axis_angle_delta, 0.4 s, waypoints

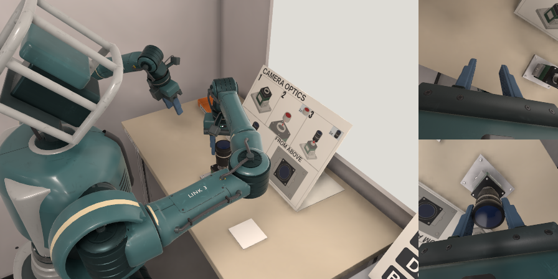R 465 77 144, 0 0 -100, -82 57 0, 49. L 414 315 182, 31 7 -95, 23 -97 1, 44. Base. Camera 17 -680 854, 37 70 -60, 88 -48 -2

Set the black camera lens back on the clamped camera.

right position: -0.1 -0.2 -1.4; rotation: -0.42 -0.60 -0.67 0.1; gripper: 3.8
left position: 0.0 0.0 0.0
base: 0.0 0.0 0.0
